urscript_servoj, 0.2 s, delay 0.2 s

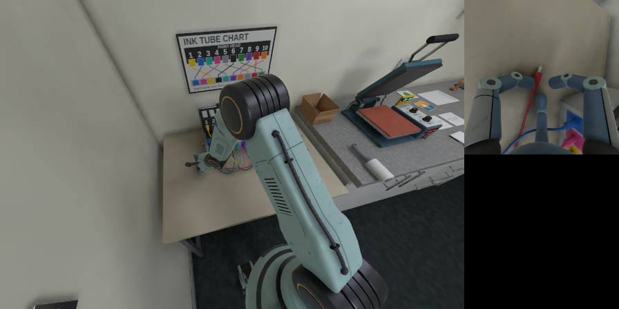R joints -18 44 111 -30 -19 74, 550 236 866, 50 36 -79, 82 -48 30, 25, tips 0 -21 133, 18 10 133, -18 10 133. Torso joints 310. Base. Head -14 52. Camera 43 191 1556, 60 -15 -78, -25 -97 0
servoj([-0.3181, 0.7673, 1.9422, -0.5215, -0.3326, 1.2937])
rq_move(209)
set_thumb([0.000, -0.021, 0.133])
set_index([0.018, 0.010, 0.133])
set_middle([-0.018, 0.010, 0.133])
set_torso([0.310])
set_base([0.000, 0.000, 0.0000])
set_head([-0.2509, 0.8992])

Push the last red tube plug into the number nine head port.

servoj([-0.3178, 0.7954, 1.9312, -0.4986, -0.3484, 1.2687])
set_middle([-0.018, 0.010, 0.132])
